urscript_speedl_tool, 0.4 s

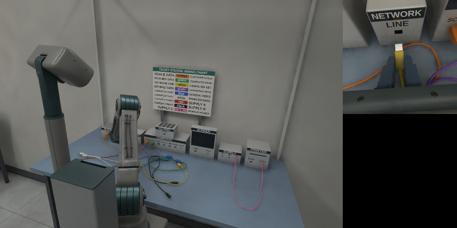R -248 671 1264, 26 62 74, 95 -1 -32, 14. Base. Camera 701, 1 33 94, 100 -3 0

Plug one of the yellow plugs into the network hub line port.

speedl(in_tool([0.009, 0.000, -0.002, 0.00, -0.14, -0.01]), a=5)
rq_move(255)
set_base([0.000, 0.000, 0.000])
